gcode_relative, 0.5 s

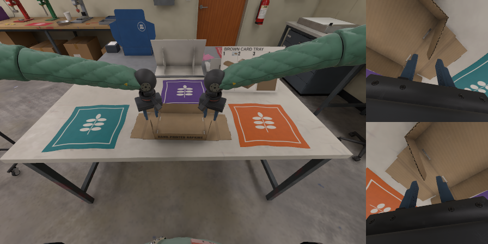R 662 -137 102, 10 -6 -99, 44 90 -1, 40. L 666 158 102, 10 5 -99, -41 91 1, 40. Base. Head 0 45. Camera 146 0 587, 70 0 -71, 0 -100 0

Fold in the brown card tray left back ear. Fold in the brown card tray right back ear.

T1 G91 G1 X41.7 Y-9.9 Z-2.8 A-1.1 B4.8 C-17.5 S39.9
T2 G91 G1 X42.1 Y8.8 Z-2.0 A1.4 B4.5 C17.5 S39.9
